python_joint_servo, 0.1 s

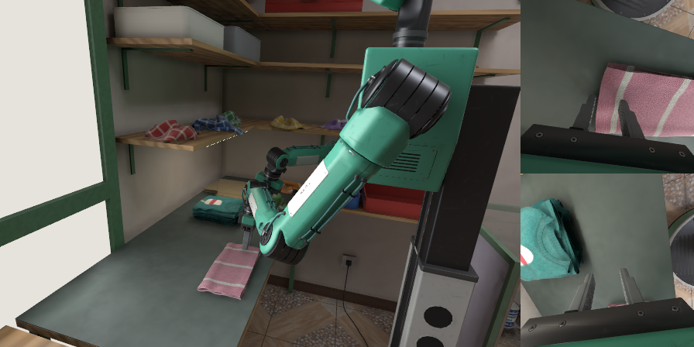R joints 24 48 -52 119 33 -85 -31, 480 -249 932, 28 -3 -96, -96 6 -28, 39. L joints 29 -3 -63 76 16 -97 67, 477 -81 826, 9 15 -98, -12 98 14, 36. Torso joints 822. Base. Camera 144 827 1387, 30 -91 -28, -95 -32 5
right.servo_j([0.416, 0.834, -0.907, 2.071, 0.573, -1.482, -0.537])
right.gripper.move(0.039)
left.servo_j([0.507, -0.055, -1.104, 1.318, 0.272, -1.692, 1.173])
left.gripper.move(0.036)
torso.move(0.822)
base.move(0.000, 0.000, 0.000)

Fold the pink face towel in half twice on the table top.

left.servo_j([0.506, -0.057, -1.104, 1.313, 0.271, -1.687, 1.173])
